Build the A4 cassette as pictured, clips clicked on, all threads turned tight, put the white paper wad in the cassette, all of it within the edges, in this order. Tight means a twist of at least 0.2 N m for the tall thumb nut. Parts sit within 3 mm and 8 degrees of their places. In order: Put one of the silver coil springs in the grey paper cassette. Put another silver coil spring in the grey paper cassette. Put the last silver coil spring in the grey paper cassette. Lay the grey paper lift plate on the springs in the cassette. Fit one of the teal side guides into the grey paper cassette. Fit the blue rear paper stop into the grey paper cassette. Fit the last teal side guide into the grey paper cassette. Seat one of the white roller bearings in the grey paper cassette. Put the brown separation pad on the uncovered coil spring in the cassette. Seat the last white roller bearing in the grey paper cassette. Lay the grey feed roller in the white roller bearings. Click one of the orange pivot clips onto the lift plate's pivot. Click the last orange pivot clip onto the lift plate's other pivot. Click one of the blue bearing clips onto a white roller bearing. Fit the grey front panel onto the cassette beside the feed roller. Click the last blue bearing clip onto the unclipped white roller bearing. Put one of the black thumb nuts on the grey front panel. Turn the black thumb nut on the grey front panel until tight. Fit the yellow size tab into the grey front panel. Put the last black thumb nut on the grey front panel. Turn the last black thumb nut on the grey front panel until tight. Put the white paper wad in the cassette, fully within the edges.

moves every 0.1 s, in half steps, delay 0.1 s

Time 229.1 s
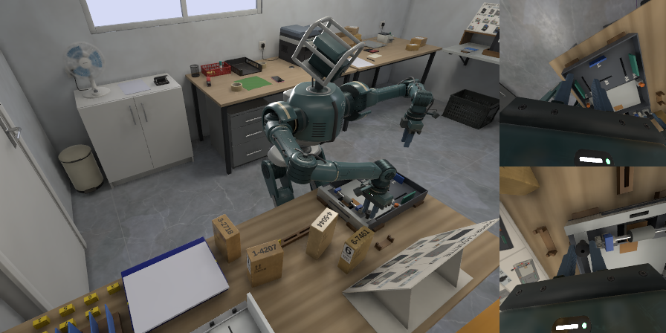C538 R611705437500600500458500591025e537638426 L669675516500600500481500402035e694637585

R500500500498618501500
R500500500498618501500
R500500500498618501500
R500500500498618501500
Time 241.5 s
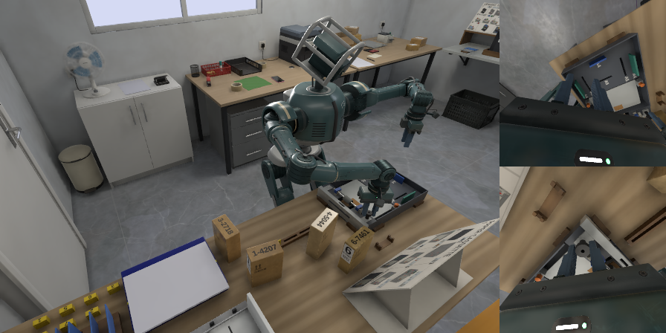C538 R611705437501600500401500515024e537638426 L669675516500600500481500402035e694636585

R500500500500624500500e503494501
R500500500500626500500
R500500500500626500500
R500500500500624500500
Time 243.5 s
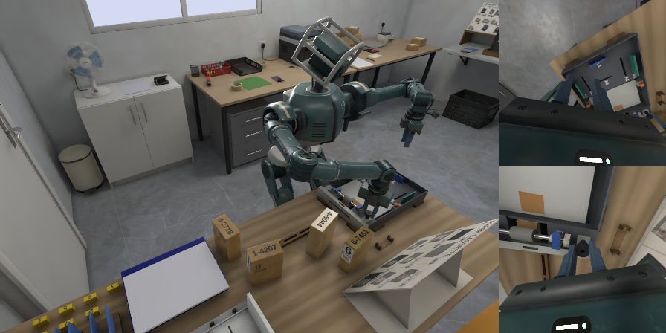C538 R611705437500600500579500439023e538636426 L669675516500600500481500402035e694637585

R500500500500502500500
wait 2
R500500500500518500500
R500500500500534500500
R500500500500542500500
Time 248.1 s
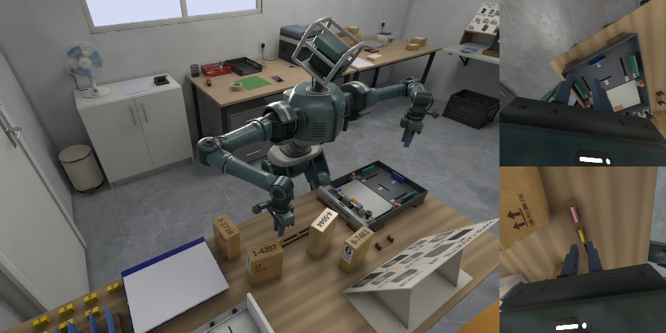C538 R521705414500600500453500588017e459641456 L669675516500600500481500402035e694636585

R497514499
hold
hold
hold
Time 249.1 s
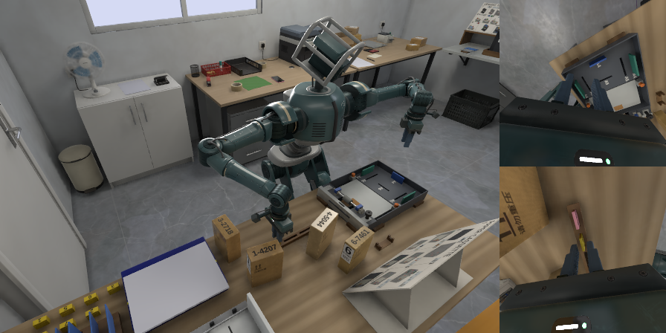C538 R520712413500600500449500586017e459642455 L669675516500600500481500402035e694636585

R500532500
R500526500
R500516500
hold
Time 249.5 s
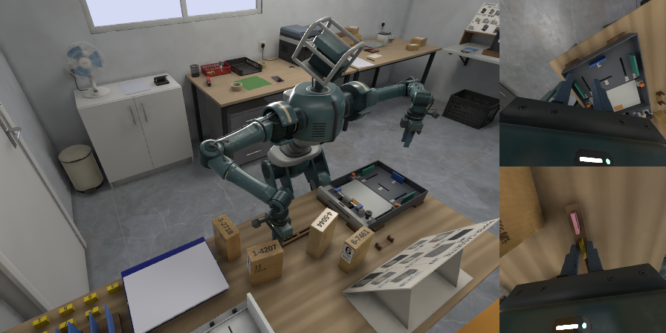C538 R520718413500600500449500586017e460643454 L669675516500600500481500402035e694636585

hold
R500500500500500500483
hold
hold
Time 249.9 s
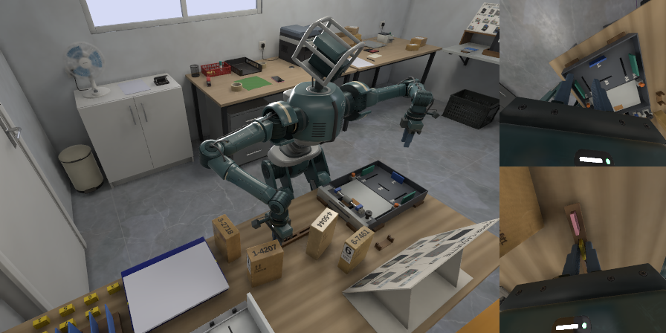C538 R520719413500600500449500586008e460643454 L669675516500600500481500402035e694636585

hold
hold
hold
R500484500
R503468501
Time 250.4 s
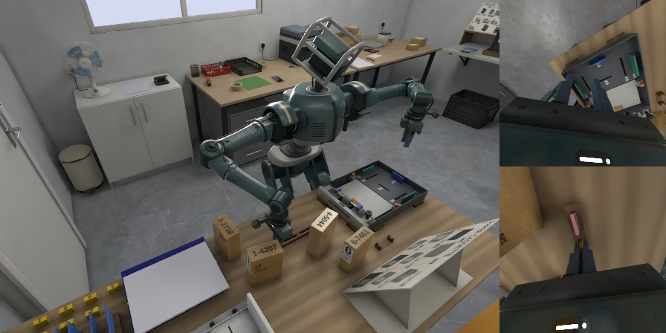C538 R520718413500600500449500586004e460643454 L669675516500600500481500402035e694636585

R509450504500494500500
R520442512500486500500
R544444526500472500500
R566452541500458500500e521490472 Le498500501
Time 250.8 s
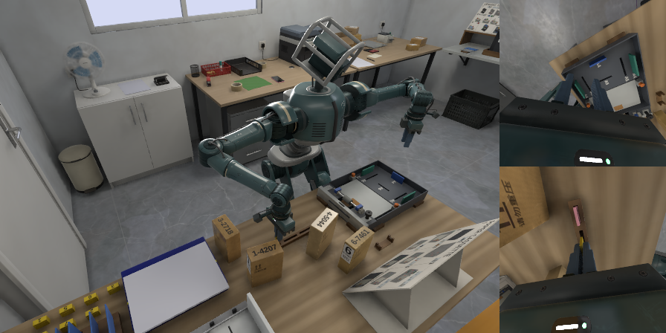C538 R522709414500600500445500583004e460642454 L669675516500600500481500402035e694636585

R577458548500450500500e531488462
R580460549500448500500e541488459
R580470549502448499500e545490454
R580478549502448499500e557490450
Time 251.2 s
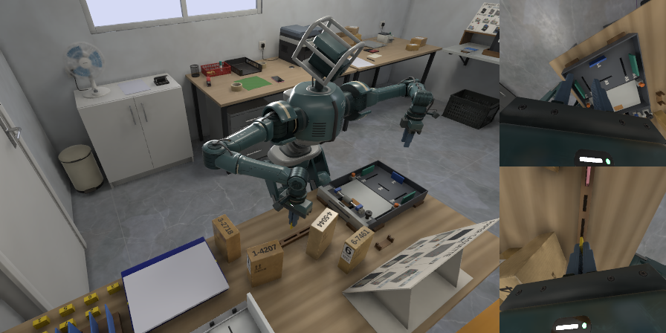C538 R537700423500600499421500561004e466640447 L669675516500600500481500402035e694636585

R583488550502448499500e565488448
R584494552500448500500e575486446
R584498552500448500500
R584500552500446500500
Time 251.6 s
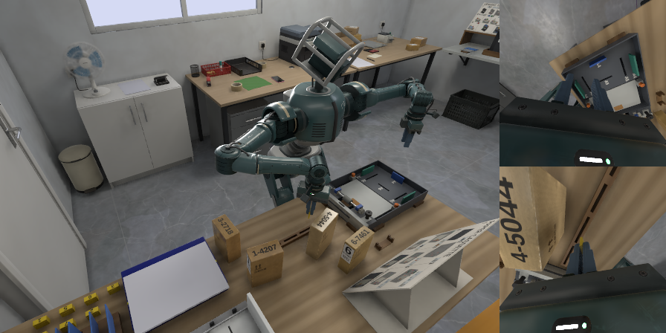C538 R554697434500600500404500527004e479637437 L669675516500600500481500402035e694637585

R581500551502446499500
R583500550502446499500
R583500550502448499500
R583502550499448498500
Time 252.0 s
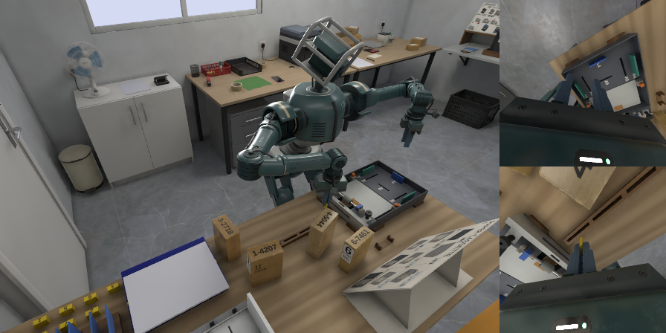C538 R571697445500600500401500488004e499636428 L669675516500600500481500402035e694637585

R580502549499448498500e601496485
R571506545502452499500e589496491
R545522527502472499500
R518536511
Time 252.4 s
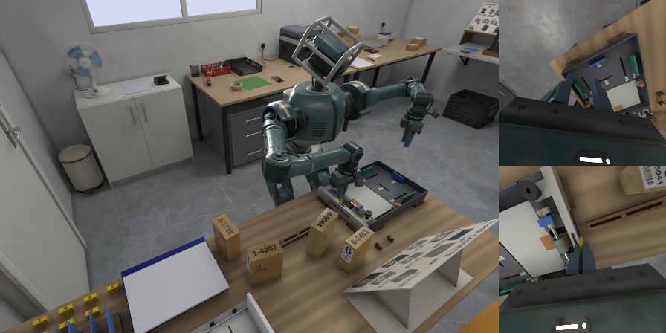C538 R588697455500600500412500453004e520636424 L669675516500600500481500402035e694636585

R501528502499498498500
R499514498
R500504500500500500500
hold
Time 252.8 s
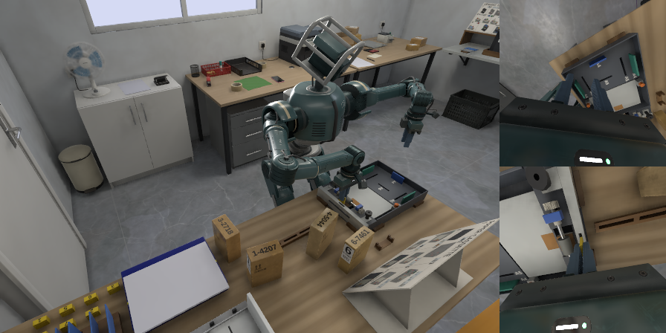C538 R590703456500600500414500449004e523639424 L669675516500600500481500402035e693636585

hold
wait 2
R502502499
R504506500500502500500
R504510500
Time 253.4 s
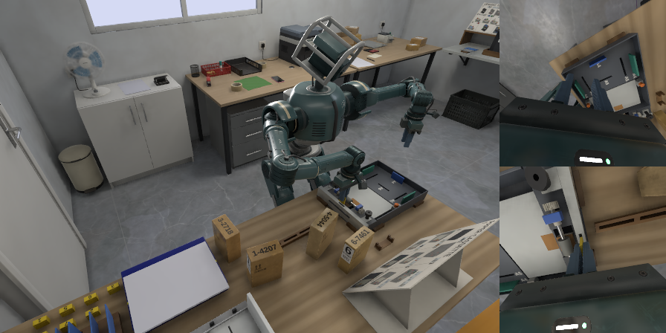C538 R590703456500600500414500449004e523639424 L669675516500600500481500402035e694636585

R504512500499502498500
R502512499
R500510500
R500510500
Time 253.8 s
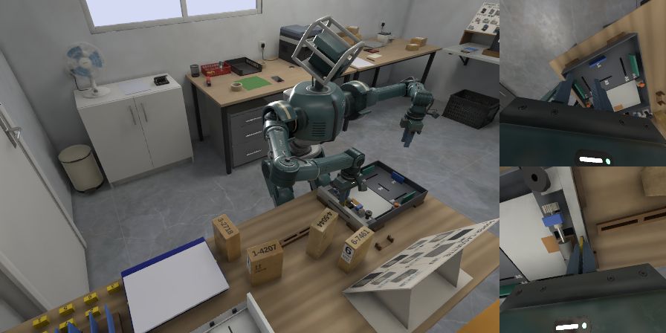C538 R591705456501600500413501450004e523640424 L669675516500600500481500402035e694636585

R500512500
R500512500
R500512500
R500510500
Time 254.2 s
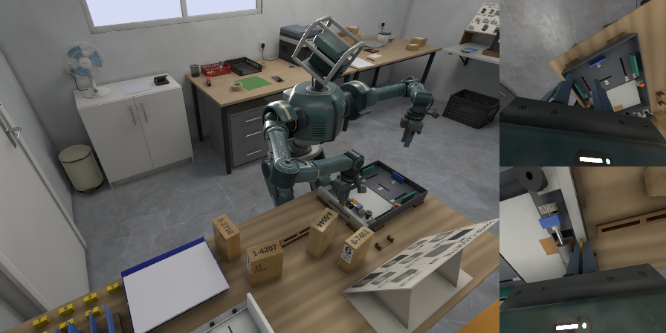C538 R591708456501600500413500450004e523641424 L669675516500600500481500402035e693636585

R500510500
R500510500
hold
R500500500
hold
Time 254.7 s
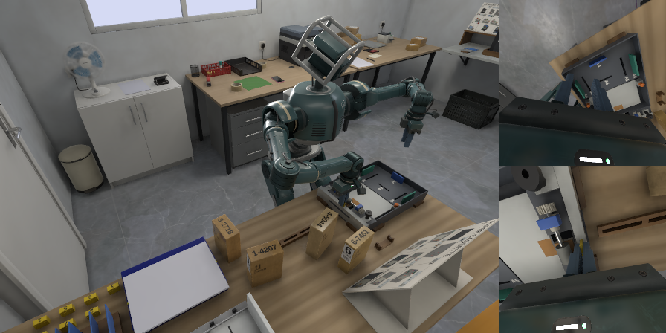C538 R591709456501600500413501450004e523642424 L669675516500600500481500402035e693636585

hold
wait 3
R500500500500500500510
R500500500500500500509
hold
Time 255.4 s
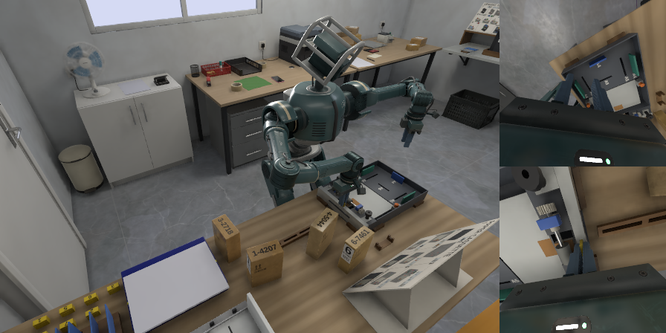C538 R591709456501600500413501450008e523642424 L669675516500600500481500402035e694636585

hold
R500494500
R500478500
R495460498500502500500
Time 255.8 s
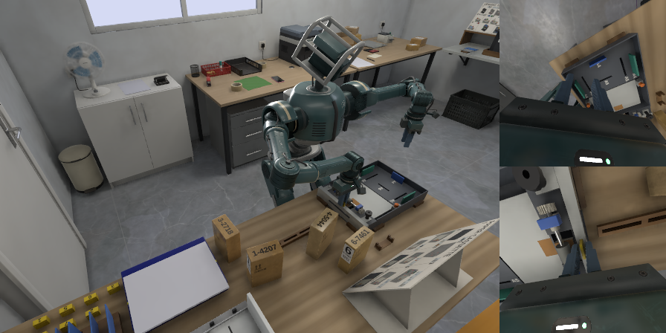C538 R591708456501600500413501450013e523642424 L669675516500600500481500402035e694636585

R476444493500508500503
R448440485500516500507
R417452478500526500500
R393470473500534500504
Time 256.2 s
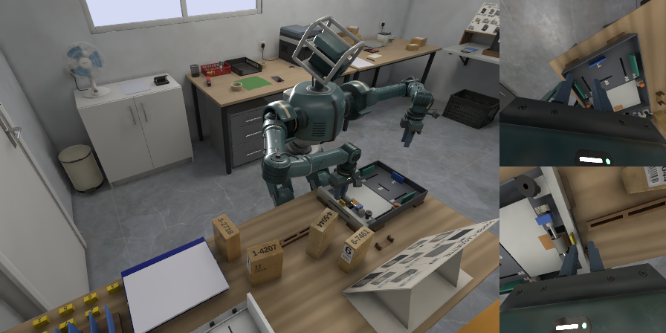C538 R583697454501600500410501457020e517637424 L669675516500600500481500402035e694636585

R382478470501538502500
R382478470501538502505
R384478469501538502500
R382478470501538502504
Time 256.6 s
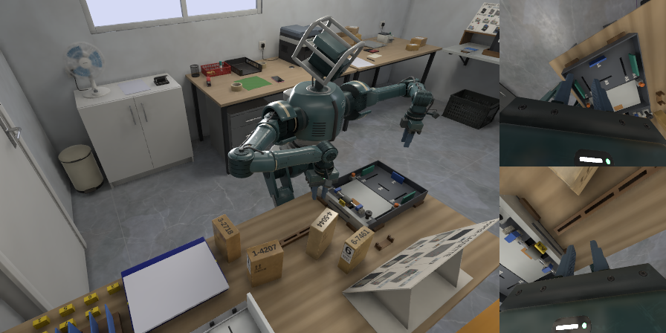C538 R560692448501600500402501483029e489636431 L669675516500600500481500402035e693636585

R381480468500538500500
R381480468500538500503
R381482468501538502500
R384486469501538502500
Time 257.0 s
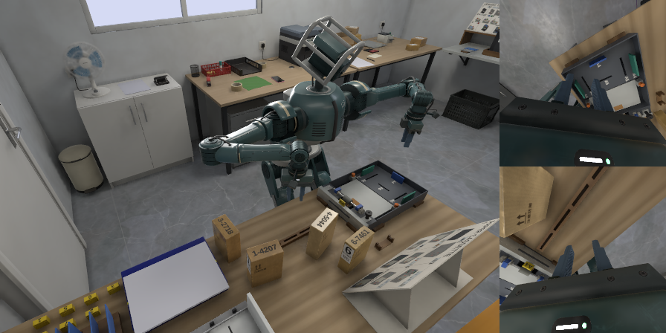C538 R535688441502600500401502510036e462638451 L669675516500600500481500402035e693636585

R383490467501538502500e443522607
R379492467501538502500e455524601
R380494466499538503500e467524589
R380498466499538503500e478518576
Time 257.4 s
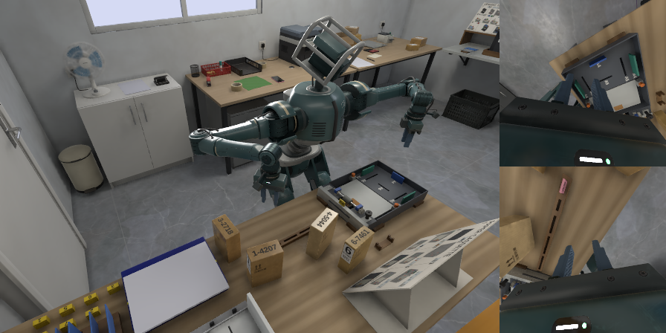C538 R510685434501600500407501537036e449642473 L669675516500600500481500402035e694636585

R381500468501538502500e484514566
R379498467501538502500e489510554
R379498469499538503500e491492546
R380498466499538503500
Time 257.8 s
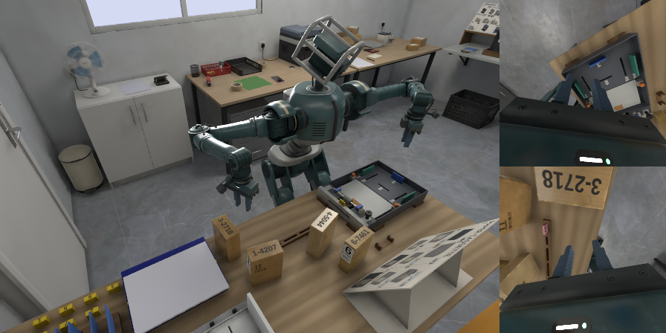C538 R486685428501600500421501561036e445646488 L669675516500600500481500402035e693636585

R380498466499538503500
R380498466499538503500
R383498467501536502500e500498500
R394498470501532502500e501500490
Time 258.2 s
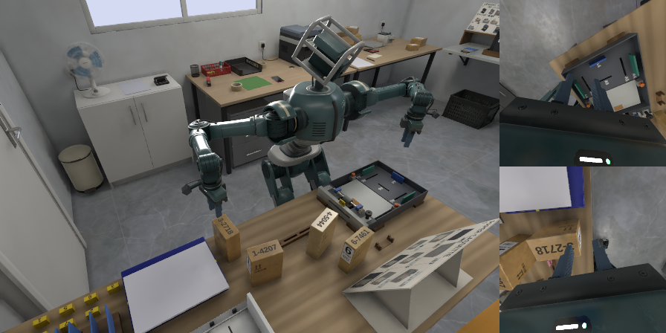C538 R461684421501600500440500580036e444643493 L669675516500600500481500402035e694636585

R420498476499526503500e501496486
R449500483499518503500e501498490
R476500490
R493500495
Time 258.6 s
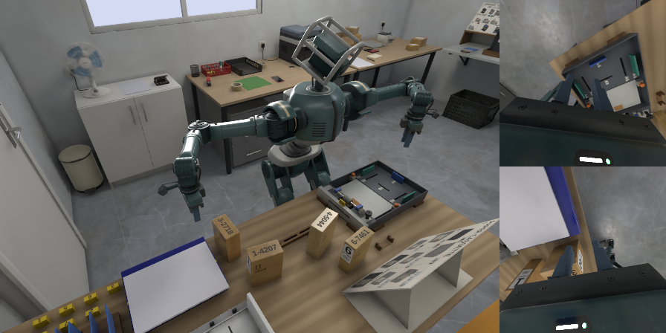C538 R446684417501600500454500589036e445643491 L669675516500600500481500402035e694636585

R499500498
hold
hold
B498498503
B496495507
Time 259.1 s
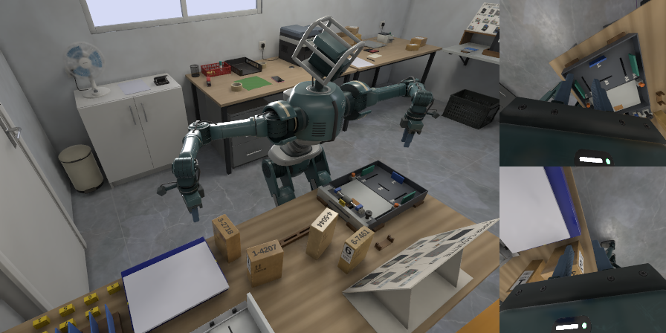C538 R446684417500600500454500589036e444643490 L669675516500600500481500402035e693636585

B493492513
B490489517
B488487522
B485484526
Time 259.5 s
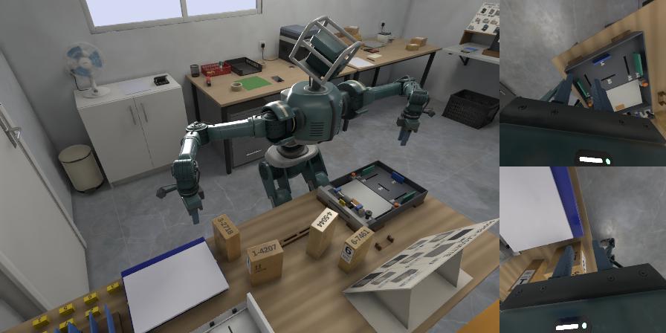C538 R446684413500600500451500587036e442643487 L666675520500600500484500401035e688636590

B483481531
B481477535
B479475539
B477472543
